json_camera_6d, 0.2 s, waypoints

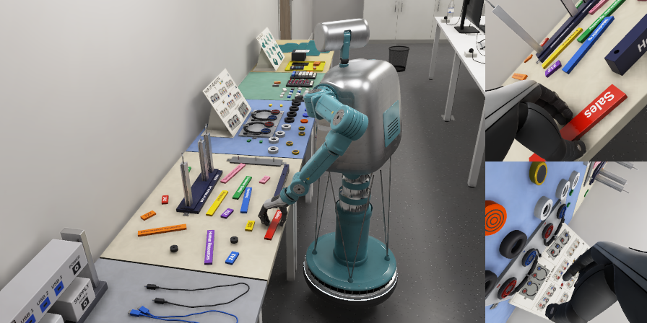R 314 -364 2508, -63 0 78, -72 37 -58, 27, tips 15 17 124, 15 76 125, 7 44 74. L 122 232 1662, 6 88 47, 94 11 -32, 39, tips 15 -20 124, 21 -74 125, 4 -73 125. Base. Camera 1005, -6 -88 -47
{"right": {"position": [0.314, -0.364, 2.508], "rotation": [0.287, 0.928, 0.238, -0.722, 0.373, -0.583], "gripper": 0.027, "thumb": [0.015, 0.017, 0.124], "index": [0.015, 0.076, 0.125], "middle": [0.007, 0.044, 0.074]}, "left": {"position": [0.122, 0.232, 1.662], "rotation": [0.331, -0.459, 0.825, 0.942, 0.107, -0.318], "gripper": 0.039, "thumb": [0.015, -0.020, 0.124], "index": [0.021, -0.074, 0.125], "middle": [0.004, -0.073, 0.125]}, "base": [0.000, 0.000, 0.000]}

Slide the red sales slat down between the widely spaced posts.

{"right": {"position": [0.314, -0.364, 2.507], "rotation": [0.287, 0.928, 0.238, -0.722, 0.373, -0.583], "gripper": 0.027, "thumb": [0.016, 0.018, 0.124], "index": [0.016, 0.076, 0.125], "middle": [0.007, 0.044, 0.074]}, "left": {"position": [0.122, 0.234, 1.662], "rotation": [0.330, -0.459, 0.825, 0.942, 0.108, -0.317], "gripper": 0.036, "thumb": [0.015, -0.022, 0.124], "index": [0.021, -0.071, 0.125], "middle": [0.004, -0.071, 0.125]}, "base": [0.000, 0.000, 0.000]}
